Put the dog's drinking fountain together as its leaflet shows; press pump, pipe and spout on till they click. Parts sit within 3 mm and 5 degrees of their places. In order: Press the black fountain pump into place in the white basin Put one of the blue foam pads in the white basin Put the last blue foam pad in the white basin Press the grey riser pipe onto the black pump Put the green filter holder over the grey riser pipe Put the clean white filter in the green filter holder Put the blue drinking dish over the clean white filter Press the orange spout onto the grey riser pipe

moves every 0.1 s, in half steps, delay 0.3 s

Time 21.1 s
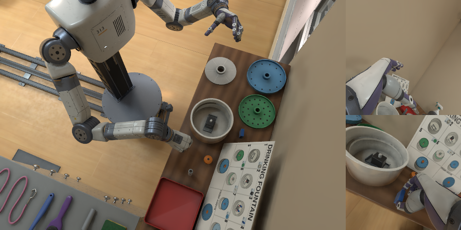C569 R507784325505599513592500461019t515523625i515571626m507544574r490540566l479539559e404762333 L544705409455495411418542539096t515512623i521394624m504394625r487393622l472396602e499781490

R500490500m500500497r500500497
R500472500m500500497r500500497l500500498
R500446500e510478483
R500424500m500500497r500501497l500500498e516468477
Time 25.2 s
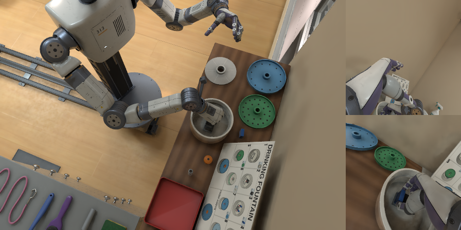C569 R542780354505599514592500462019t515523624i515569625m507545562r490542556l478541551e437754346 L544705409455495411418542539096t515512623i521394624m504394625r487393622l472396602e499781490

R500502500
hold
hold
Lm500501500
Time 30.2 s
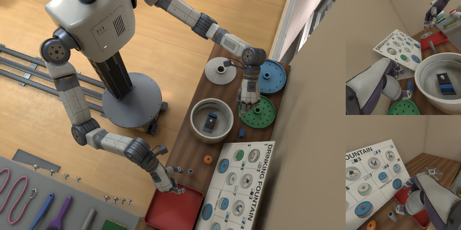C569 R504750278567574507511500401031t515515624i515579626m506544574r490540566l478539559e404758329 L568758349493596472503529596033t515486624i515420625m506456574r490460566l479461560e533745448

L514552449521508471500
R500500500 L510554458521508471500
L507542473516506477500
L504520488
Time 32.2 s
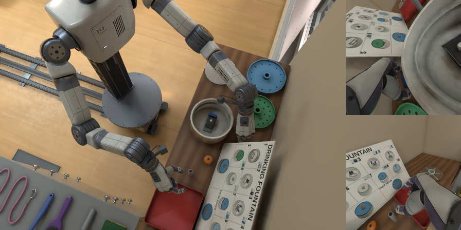C569 R504750278567574507511500401031t515515624i515579626m506544574r490540566l478539559e404758329 L574784333526597495517500599033t515486624i515420625m506456574r490460566l479461560e526737427

Lt500488500i500512500
Lt500498499i501503499
Lt500495498i501507498m500500498r500499498l500500498
Lt501490497i502511497m500500497r500500497l501500497
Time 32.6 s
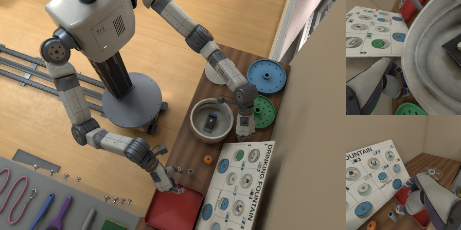C569 R504750278567574507511500401031t515515624i515579626m506544574r490540566l478539559e404758329 L574784333526597496517500599019t515477625i515429626m506457574r490460566l479461560e526737427

Li501510498m500500497r500500497
Lt501489498i501510498m500500497r500500497l501499497
L500490500500494500500m500500497r500500497
L500468500500484500500m500500497r500500497l500500498
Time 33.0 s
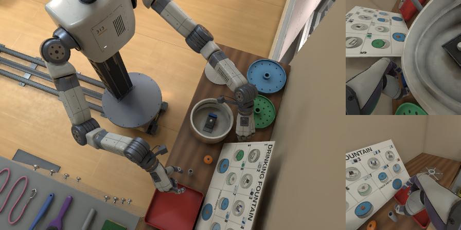C569 R504750278567574507511500401031t515515624i515579626m506544574r490540566l478539559e404758329 L574784333526597496517500599018t515477624i515431625m506456572r490460564l479461557e526737427

L501446498500474500500m500500497r500500497l500500498
L501426498500466500500
L498436499500472500500m500500497r500499497l500499498
L498466499500484500500
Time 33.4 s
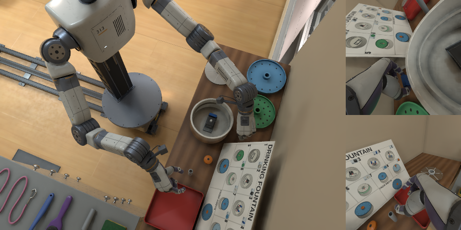C569 R505750278567574507511500401031t515515624i515579626m506544574r490540566l478539559e404758329 L574778333526597498507500600018t515477624i515431625m506456568r490460560l479460554e527737429

Lm500500497l500499498
Lm500499498r500499499
hold
L500494500500498500500
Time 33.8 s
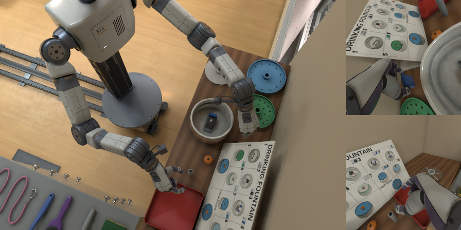C569 R504750278567574507511500401031t515515624i515579626m506544574r490540566l478539559e404758329 L574770333526597502493500600018t515477624i515431625m506456565r490459557l478459552e528736429

L498468499500486500500m500499499r499499499
L496442499500472500500
L483430500500464500500
L466436503500462500500
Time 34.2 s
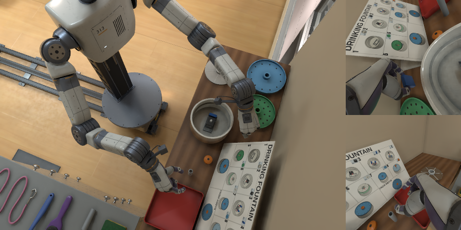C569 R504750278567574507511500401031t515515624i515579626m506544574r490540566l478539559e404758329 L574768333526597503489500599019t515477624i515431625m506455563r490458557l478459551e528735429

L449452506500462500500
L438470508500462500500
L428488508503462500500
L425500508503462500500e485514490
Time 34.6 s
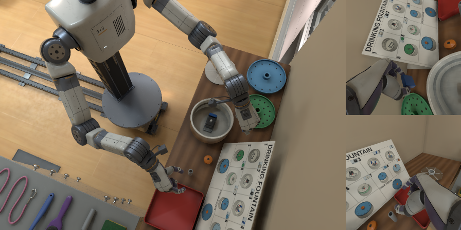C569 R504750278567574507511500401031t515515624i515579626m506544574r490540566l478539559e404758329 L569756334525597508467501594019t515477624i515431625m506455563r490458556l478459551e528733428

L424510510502462501500
L426516511500462500500
L430524509500462500500
L434536507502462501500
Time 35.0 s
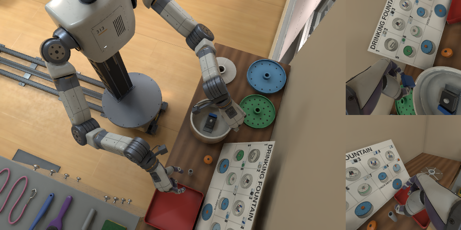C569 R504751278567574507511500401031t515515624i515579626m506544574r490540566l478539559e405758329 L555753336522596515443501582019t515477624i515431625m506455563r490458556l478459551e526736426

L445550505502462501500
L458562504503462500500
L475568504503464500500
L487566501502468501500e476512485
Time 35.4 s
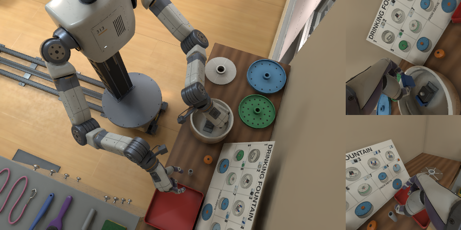C569 R504750278567574507511500401031t515515624i515579626m506544574r490540566l478539559e405758329 L539760338516597520421501561019t515477624i515431625m506455563r490458556l478459551e518742422

L494558501500472500500e490498490
L500544500500478500500e499490492
L500524500500488500500
hold
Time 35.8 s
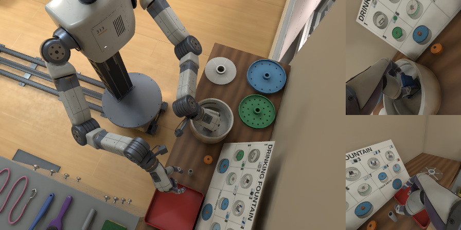C569 R504750278567574507511500401031t515515624i515579626m506544574r490540566l478539559e405758329 L536773339512596524409500543019t515477624i515431625m506455563r490458556l478459551e513745419

hold
hold
L500502503500500497500
L500506503
L500510503500498497500
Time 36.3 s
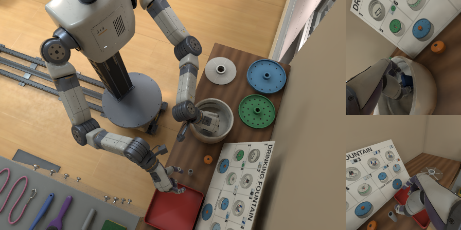C569 R504750278567574507511500401031t515515624i515579626m506544574r490540566l478539559e405758329 L536777339510596525406501535019t515477624i515431625m506455563r490458556l478459551e513744418

L502512501
L498512499
L498510496
L500508497
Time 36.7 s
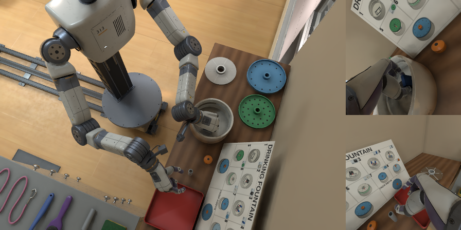C569 R504750278567574507511500401031t515515624i515579626m506544574r490540566l478539559e405758329 L536778340512596524406503535019t515477624i515431625m506455563r490458556l478459551e513745419

L500510500
L500514500
L500514500e505498503
Le508494503
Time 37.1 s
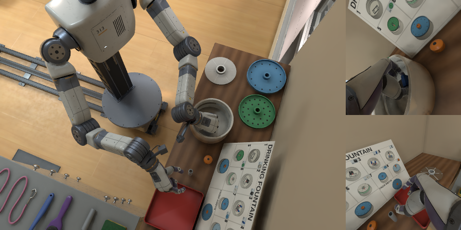C569 R504750278567574507511500401031t515515624i515579626m506544574r490540566l478539559e405758329 L536780339512596524406503535019t515477624i515431625m506455563r490458556l478459551e512746419

hold
hold
Rt500505500i500495500 Lt501492499i501508499
Lt500497500i500503500
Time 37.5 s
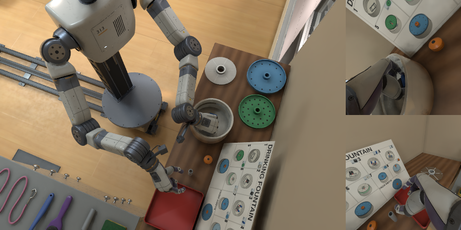C569 R504750278567574507511500401031t515515624i515579626m506544574r490540566l478539559e405759329 L536782339512596524406503535019t515477624i515430625m506455563r490458556l478459551e513746419

Rt500505500i500495500 Lt500501500i500499500
Rt500504500i500496500 Lt500503500i500497500
Rt500504499i501495499m500500499 Lt500505500i500495500
Rt500502500i500498500m499500500 Lt500508500i500493500m500501505r500500503l500500503
Rt500503499i500496499 Lt500506500m500502507r500501504l500501503
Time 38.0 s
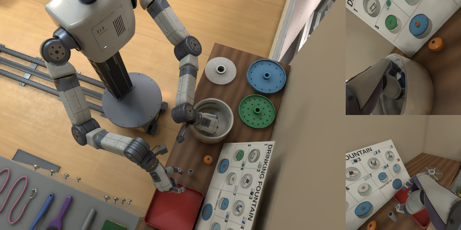C569 R504750278567574507511500401025t515519624i515574626m506544574r490540566l478539559e405759329 L536782339512596524406503535020t515477624i515429626m506455563r490458556l478459551e513745419

Rt499498500i499501500 Lm500502507r500500505l501502506
Rt499499500 Lm500500506r500500504
Rm501500500 Lm500500505r500500503l500500503
Lr500500502l500500502
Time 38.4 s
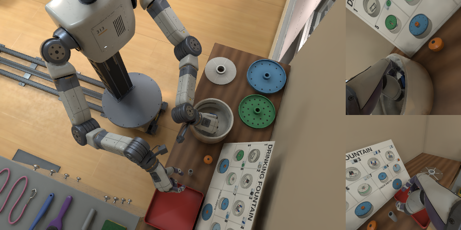C569 R504750278567574507511500401019t516523624i515570625m506544574r490540566l478539559e405759329 L536782339512596524406503535030t514485624i515422625m506456567r490458559l478459553e513745419

Lr500500502
R502502501499500502500 L500496500498500499500
R512510511497500510500 L502476504489498502500r500501501l501500501
R521518522498498520500 L506454509479494505500r500501501
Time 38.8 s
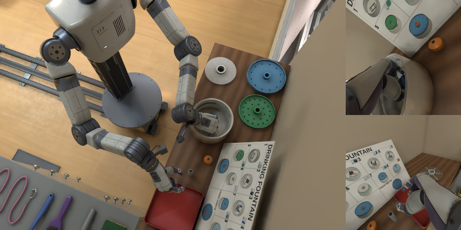C569 R504750278567574507511500401021t515522624i515571625m506544574r490540566l478539559e405759329 L536782339512596524406503535031t514486624i515421625m506457574r490458563l478460558e513745419

R530522531498496528500 L519438526471492506500
R530526534495496531500 L530432541465490507500r500501501
R530530534494496533500 L541440553464488509500
R528532530494496533500 L548450561464488509500
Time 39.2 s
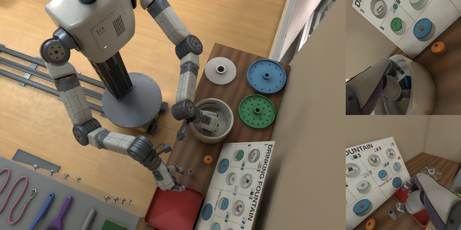C569 R506753280561579507511500401021t515522624i515571625m507544574r490540566l478539559e407758329 L536778340510598517406504533031t514486624i515421625m506457574r490459565l479461559e515746421

R523534523495496531500 L551458566465490507500e536522587
R519536518496496529500 L552462569464490506500e533520592
R512524511499498519500 L552466569463490508500
L553466570463490508500
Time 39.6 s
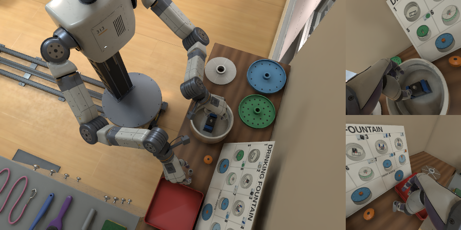C569 R512759286542591505514499401021t515522624i515571625m507544574r490540566l478539559e416754330 L543765349504600493403506524031t514486624i515421625m506457574r490460566l479461559e523750435

L552468569464490509500
L550468568464488509500
L553470567464488509500
L553474567464490506500
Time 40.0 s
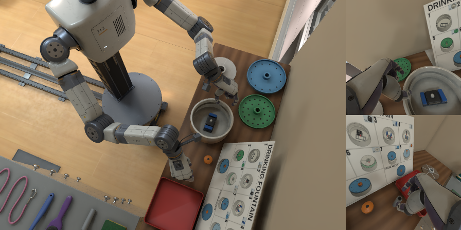C569 R514764289529596505516500401021t515522624i515571625m507544574r490540566l478539559e421751331 L556756364500593464401505514031t514486624i515421625m506457574r490460566l479461559e529756459

L546490560467490506500e488518580
L537502548471492506500
L520506527
L507504510494498501500
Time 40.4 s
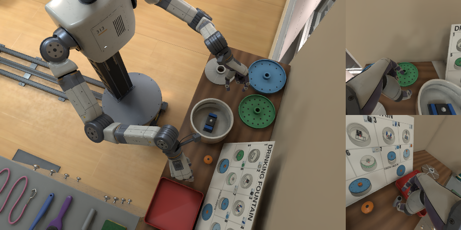C569 R514764289529596505516500401021t515522624i515571625m507544574r490540566l478539559e421751331 L567750376498581441400502506031t514486624i515421625m506457574r490460566l479461559e528760476

hold
hold
hold
R500516500
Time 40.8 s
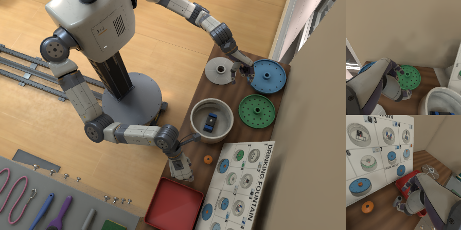C569 R514764289529596505516500401021t515522624i515571625m507544574r490540566l478539559e421751331 L570751381498574433400500503031t514486624i515421625m506457574r490460566l479461559e526762481

R500532500
R500540500
R500538500
R502534501
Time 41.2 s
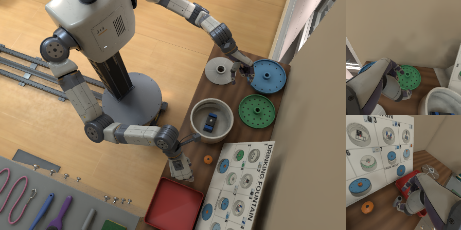C569 R514765289529596505516500401021t515522624i515571625m507544574r490540566l478539559e421752331 L570751381498574433400500503031t514486624i515421625m506457574r490460566l479461559e526762481

R499528502
R500516500
hold
hold
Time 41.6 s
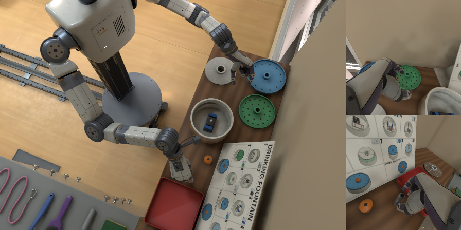C569 R514773288529596505516500401021t515522624i515571625m507544574r490540566l478539559e420755332 L570751381498574433400500503031t514486624i515421625m506457574r490460566l479461559e526762481

hold
Rt500511500i500489500
hold
Rt500511500i501488500
Rt500501500i500498500
